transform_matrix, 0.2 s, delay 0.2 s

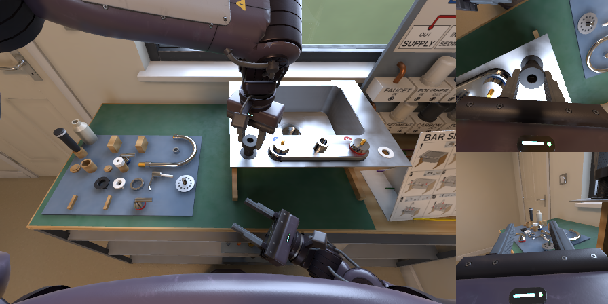R 288 -38 184, 46 86 19, 88 -47 0, 57. L 445 -57 271, 0 0 -100, 49 87 0, 38. Base. Head 0 53. Camera 128 -2 647, 60 0 -80, 0 -100 0
right matrix: -0.092 0.881 0.464 0.288 -0.172 -0.473 0.864 -0.038 0.981 0.000 0.195 0.184; gripper: 0.057
left matrix: -0.869 0.494 0.004 0.445 0.494 0.869 0.002 -0.057 -0.003 0.004 -1.000 0.271; gripper: 0.038
base: 0.000 0.000 0.000
head: 0.001 0.925

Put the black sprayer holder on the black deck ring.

right matrix: -0.092 0.881 0.464 0.288 -0.172 -0.473 0.864 -0.038 0.981 -0.001 0.195 0.184
left matrix: -0.869 0.494 0.004 0.446 0.494 0.869 0.002 -0.057 -0.003 0.004 -1.000 0.258; gripper: 0.000
